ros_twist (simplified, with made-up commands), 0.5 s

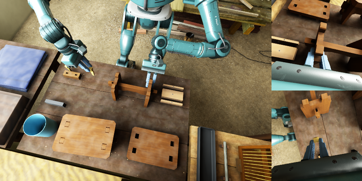R 484 -207 841, 1 33 -94, 100 -2 0, 15. L 477 98 774, 69 0 -72, 0 -100 0, 16. Base. Camera 792 72 1397, -40 -6 -92, -20 98 3

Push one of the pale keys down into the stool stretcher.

right_twist: {linear: {x: 0.037, y: 0.166, z: 0.033}, angular: {x: 0.00, y: 0.01, z: 0.03}}
right_gripper: {position: 0.000}
left_twist: {linear: {x: 0.000, y: 0.000, z: 0.000}, angular: {x: 0.00, y: 0.00, z: 0.00}}
left_gripper: {position: 0.000}
cmd_vel: {linear: {x: 0.000, y: 0.000}, angular: {z: 0.000}}
